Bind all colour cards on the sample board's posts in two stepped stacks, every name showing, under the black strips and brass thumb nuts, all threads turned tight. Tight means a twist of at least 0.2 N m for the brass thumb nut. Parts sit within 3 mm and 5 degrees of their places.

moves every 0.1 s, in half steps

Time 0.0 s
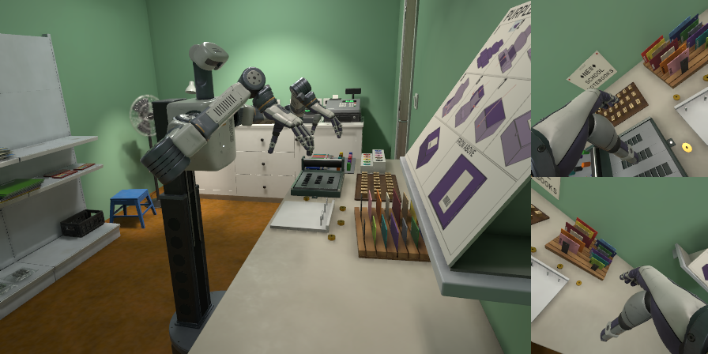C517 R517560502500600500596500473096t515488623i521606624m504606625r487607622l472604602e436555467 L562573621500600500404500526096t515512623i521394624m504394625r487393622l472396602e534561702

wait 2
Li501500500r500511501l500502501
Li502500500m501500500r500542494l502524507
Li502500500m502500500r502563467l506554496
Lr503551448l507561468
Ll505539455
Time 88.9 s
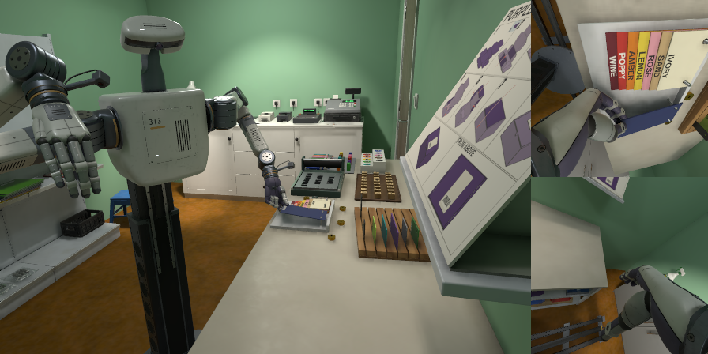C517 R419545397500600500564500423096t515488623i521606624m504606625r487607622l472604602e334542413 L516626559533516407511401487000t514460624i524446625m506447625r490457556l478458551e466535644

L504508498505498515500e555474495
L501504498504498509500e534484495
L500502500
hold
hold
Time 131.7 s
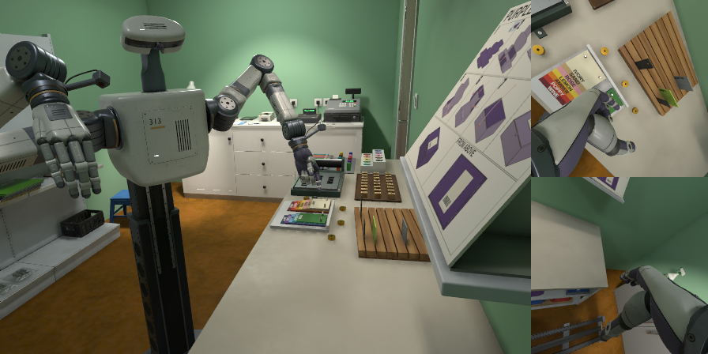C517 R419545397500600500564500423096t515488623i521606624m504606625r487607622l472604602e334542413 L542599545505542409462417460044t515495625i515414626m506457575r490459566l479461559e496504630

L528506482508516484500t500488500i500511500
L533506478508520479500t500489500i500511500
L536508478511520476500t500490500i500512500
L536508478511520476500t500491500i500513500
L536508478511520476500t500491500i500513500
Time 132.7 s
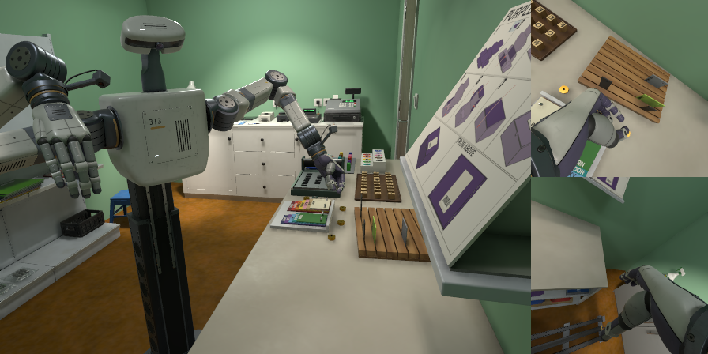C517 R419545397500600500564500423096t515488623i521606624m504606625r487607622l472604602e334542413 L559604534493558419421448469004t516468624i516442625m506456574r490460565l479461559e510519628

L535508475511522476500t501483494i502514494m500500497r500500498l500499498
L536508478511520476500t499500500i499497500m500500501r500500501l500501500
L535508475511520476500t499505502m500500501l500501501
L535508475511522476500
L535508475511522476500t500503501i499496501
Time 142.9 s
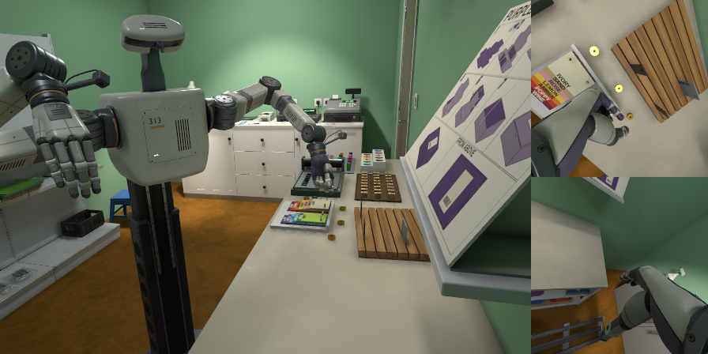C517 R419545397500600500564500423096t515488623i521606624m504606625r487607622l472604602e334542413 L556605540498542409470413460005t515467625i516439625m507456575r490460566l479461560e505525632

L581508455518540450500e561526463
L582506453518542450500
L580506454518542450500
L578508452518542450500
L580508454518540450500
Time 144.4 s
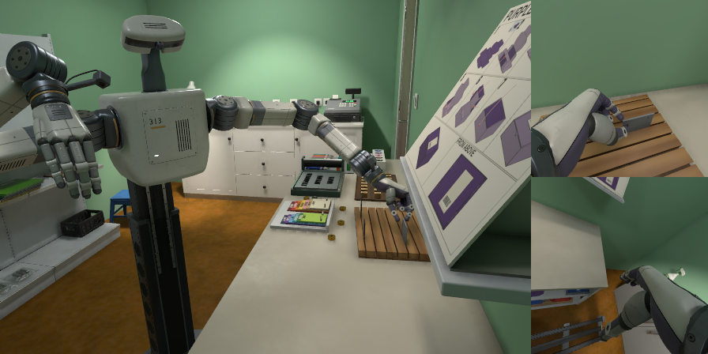C517 R420545397500600500564500423096t515488623i521606624m504606625r487607622l472604602e333541414 L606620508497582442401506514005t515467625i516439625m507456575r490460566l479461560e537548599

L501500503
hold
hold
hold
hold
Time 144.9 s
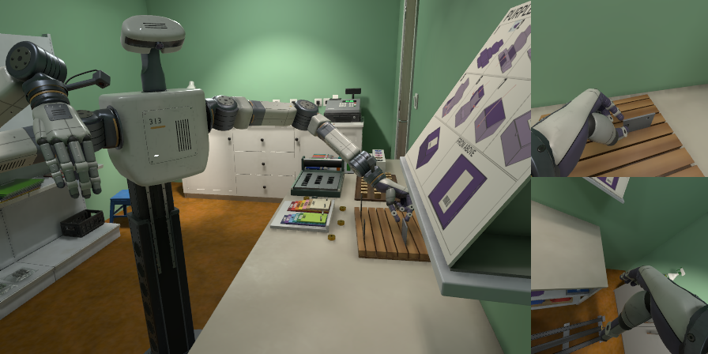C517 R420545397500600500564500423096t515488623i521606624m504606625r487607622l472604602e333541414 L606620509497582442401506513005t515467625i516439625m507456575r490460566l479461560e537548599

L499516490t500494499i500505500
L500532478
L500528481t500494500i501505500
L503512492t500496500i501505500
L502500501500500500500t500497500i501505500
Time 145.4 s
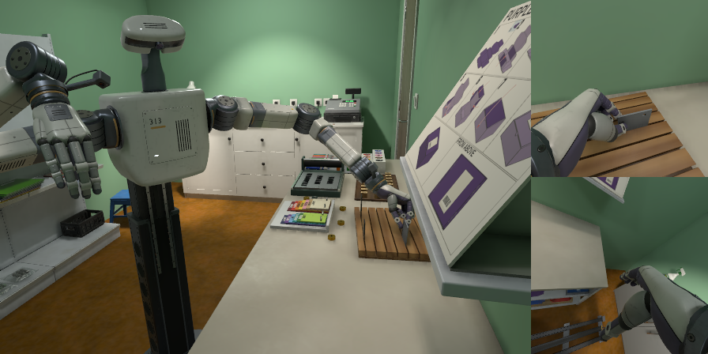C517 R420545396500600500564500423096t515488623i521606624m504606625r487607622l472604602e333541414 L606625506497582442401506514000t515461625i516445626m507456575r490460566l479461560e538551596

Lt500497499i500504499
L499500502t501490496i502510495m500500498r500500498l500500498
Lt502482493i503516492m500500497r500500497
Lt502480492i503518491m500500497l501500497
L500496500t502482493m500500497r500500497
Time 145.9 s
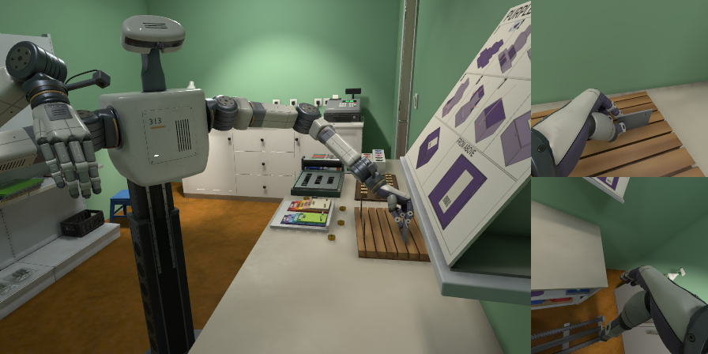C517 R420545397500600500564500423096t515488623i521606624m504606625r487607622l472604602e333541414 L606625506497582442401506514000t516459624i520447625m507456572r490460563l479461557e538551596

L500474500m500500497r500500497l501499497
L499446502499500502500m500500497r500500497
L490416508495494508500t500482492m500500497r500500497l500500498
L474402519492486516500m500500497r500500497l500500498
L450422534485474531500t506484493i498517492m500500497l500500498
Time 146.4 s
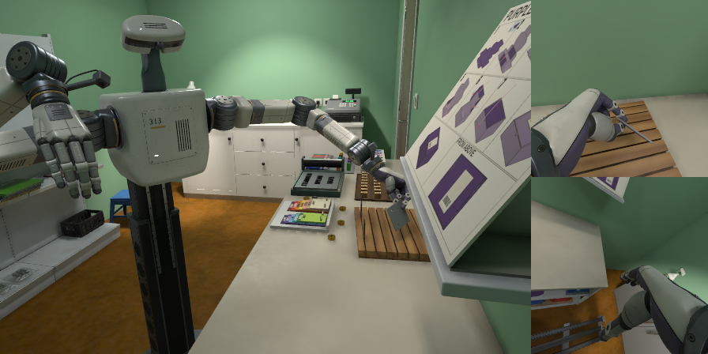C517 R420545397500600500564500423096t515488623i521606624m504606625r487607622l472604602e333541414 L602607508495579439400499507000t512456623i522448625m507456567r490460559l479460553e536544602

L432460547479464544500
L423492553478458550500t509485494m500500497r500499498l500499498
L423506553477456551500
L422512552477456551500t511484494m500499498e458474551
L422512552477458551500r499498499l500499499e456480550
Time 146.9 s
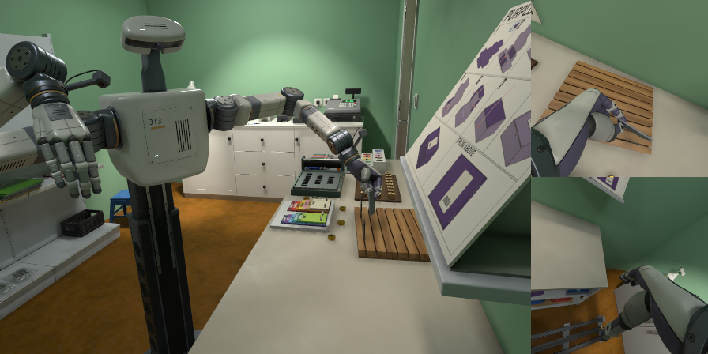C517 R420545397500600500564500423096t515488623i521606624m504606625r487607622l472604602e334542414 L583605521491561421414456475000t511457623i520448625m507455563r491459557l478459551e526536616

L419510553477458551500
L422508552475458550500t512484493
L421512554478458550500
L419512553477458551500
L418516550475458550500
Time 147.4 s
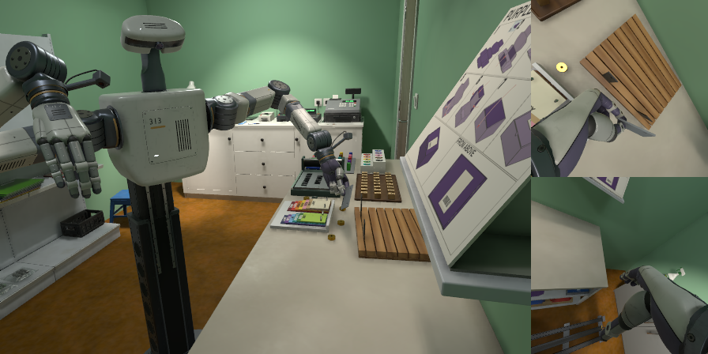C517 R420545397500600500564500423096t515488623i521606624m504606625r487607622l472604602e333541414 L563607533502540408455419464000t512457623i520448625m507455563r490458556l478458551e512529628

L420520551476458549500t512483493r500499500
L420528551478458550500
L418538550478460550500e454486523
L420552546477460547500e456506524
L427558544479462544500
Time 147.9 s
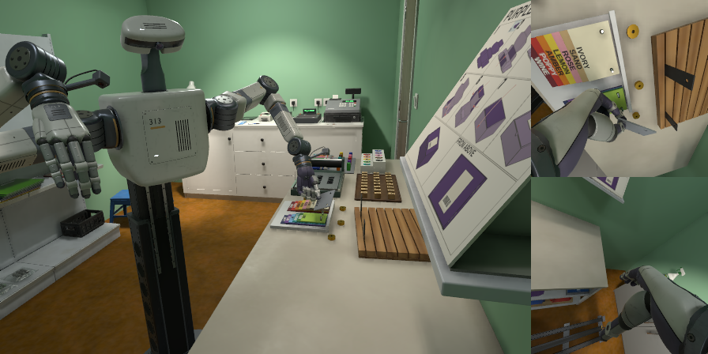C517 R419545397500600500564500423096t515488623i521606624m504606625r487607622l472604602e333542414 L543616546523525406505403475000t513458623i520448625m507455563r490457556l478458551e500524635

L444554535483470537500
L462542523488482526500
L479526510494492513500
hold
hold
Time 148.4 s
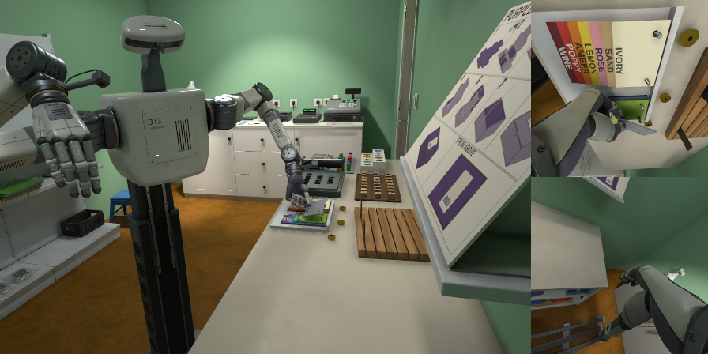C517 R419545397500600500564500423096t515488623i521606624m504606625r487607622l472604602e334542413 L536623550531523408523404484000t513458623i520448625m507455563r490457556l478458551e493531639

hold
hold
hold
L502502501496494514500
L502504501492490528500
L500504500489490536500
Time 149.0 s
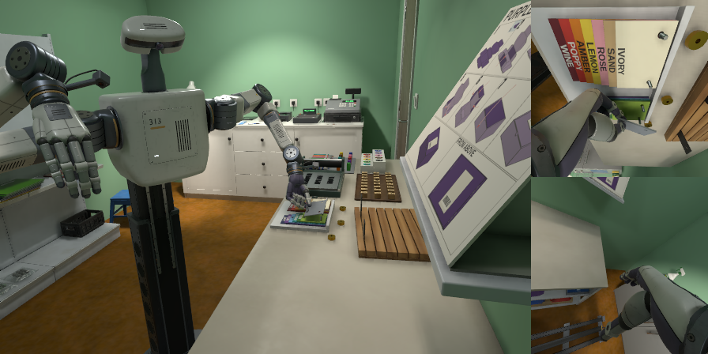C517 R419545397500600500564500423096t515488623i521606624m504606625r487607622l472604602e334542413 L536624550532523408532406487000t513458623i520448625m507455563r490457556l478458551e492533639

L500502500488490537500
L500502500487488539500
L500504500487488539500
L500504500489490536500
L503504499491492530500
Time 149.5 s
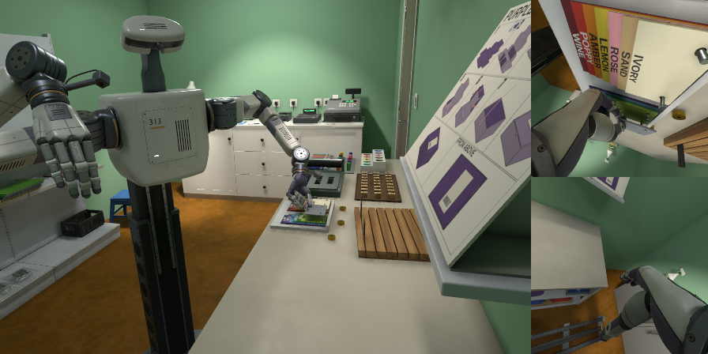C517 R419545397500600500564500423096t515488623i521606624m504606625r487607622l472604602e334542413 L536624550533524409562421502000t513458623i520448625m507455563r490457556l478458551e492539639

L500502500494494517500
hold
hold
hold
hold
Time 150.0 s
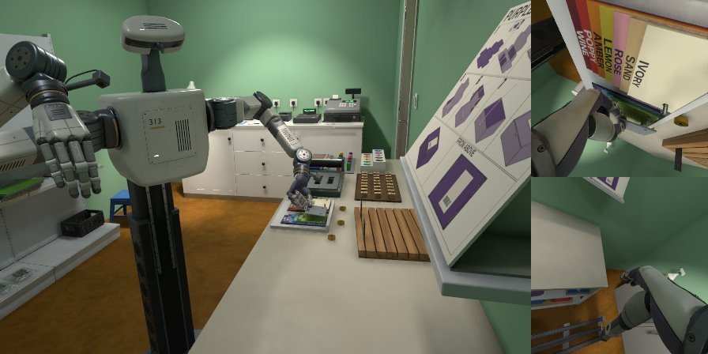C517 R419545397500600500564500423096t515488623i521606624m504606625r487607622l472604602e334542413 L536625550534524409567426506000t513458623i520448625m507455563r490457556l478458551e492541639

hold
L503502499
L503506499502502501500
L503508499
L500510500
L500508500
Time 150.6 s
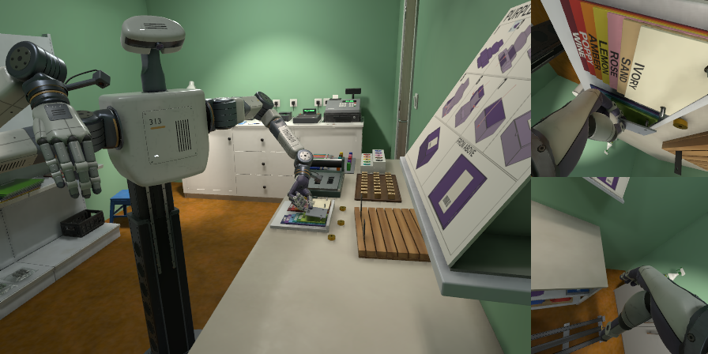C517 R420545397500600500564500423096t515488623i521606624m504606625r487607622l472604602e334542413 L537626550533525409568427505000t513458623i520448625m507455563r490457556l478458551e494541639

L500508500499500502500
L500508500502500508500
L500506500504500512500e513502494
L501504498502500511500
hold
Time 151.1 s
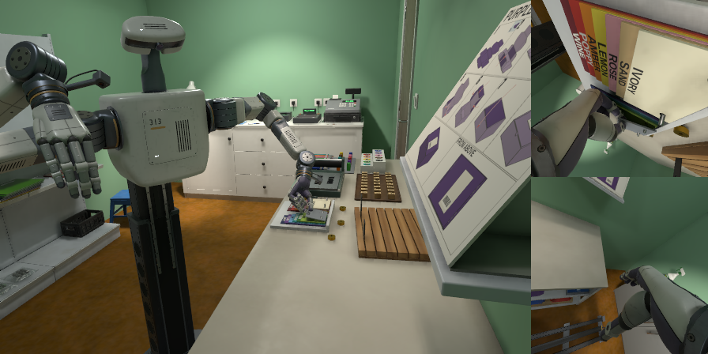C517 R420545397500600500564500423096t515488623i521606624m504606625r487607622l472604602e334542413 L537628550531528409572431504000t513458623i520448625m507455563r490457556l478458551e496542638

hold
hold
L500498500t506491497i499510496
Lt499500500i500501500
L500496500t500502500i500498500
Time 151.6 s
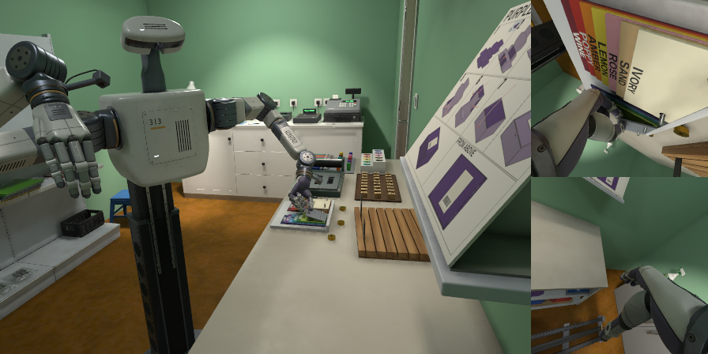C517 R420545397500600500564500423096t515488623i521606624m504606625r487607622l472604602e334542413 L537628550531528409573431504000t512459624i519447625m507455563r490457556l478458551e496542638

L499494502t501504500i501496500
L496492502t502511500i499489500m500501503r500501502l500501501
L495494504t503525500i499474499m500501507r500500504l501502505
L491496504t502522501i497479500m500502507r500501504l500501504
L486496507t501514500i497484500m500501507r500503504l501502504
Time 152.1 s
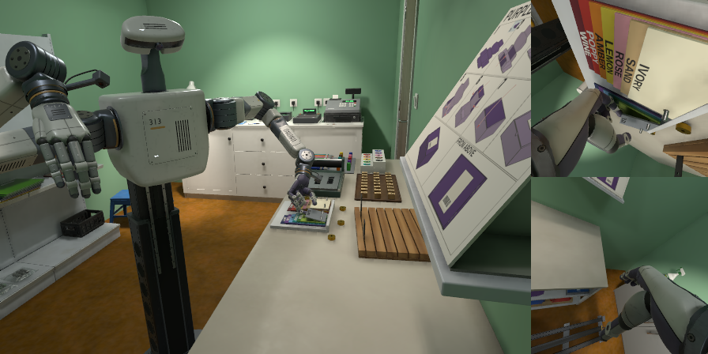C517 R419545397500600500564500423096t515488623i521606624m504606625r487607622l472604602e334542413 L535626551531528409573431504025t515482624i517428625m507457570r490458560l478460555e495541638

L478500512i497486501m500500505r500503504l500501504
L480496513t500501500i497489500r500501504l501501504
L479490518i498495500r500499503
L481482519i500499500r500500502
L489466517502504497500i501504500r500500502l500500501
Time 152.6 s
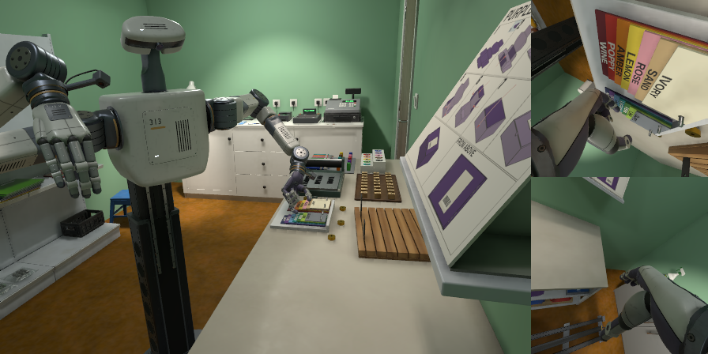C517 R419545397500600500564500423096t515488623i521606624m504606625r487607622l472604602e334542413 L530623555531528409572431504032t515485624i514418625m507456574r490460565l479461559e488538640

L504452512503512492500
L527456506508538477500
L549466501511564460500
L558482494513578449500e562502478
L558490492515582448500e565512473
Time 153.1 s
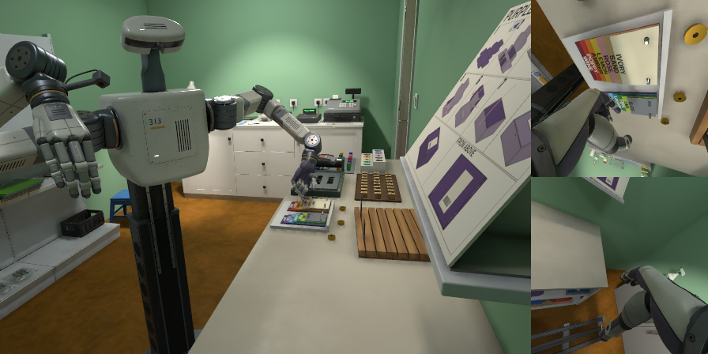C517 R420545397500600500564500423096t515488623i521606624m504606625r487607622l472604602e334542413 L538615555496532405543415469031t515485624i515421625m507456574r490460566l479461560e494534638

L550494489515584448500e564508470
L544494488516584446500e556504472
L539492487516584446500e548502474
L535492487516584446500e538502477
L529492488516584446500e533500478
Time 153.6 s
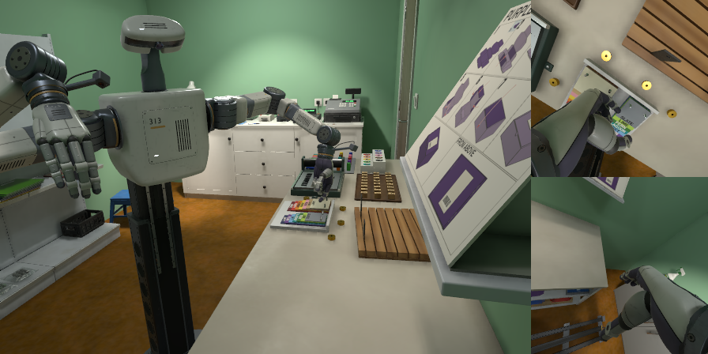C517 R419545397500600500564500423096t515488623i521606624m504606625r487607622l472604602e333541414 L547614554453557433468418452031t515485624i515421625m507456574r490460566l479461560e508535632

L526492488516582446500e525500483
L525492487515582448500e516500489
L523492486515582448500e513500491
L523494486516584446500e509500494
L523494486516584446500e504498498
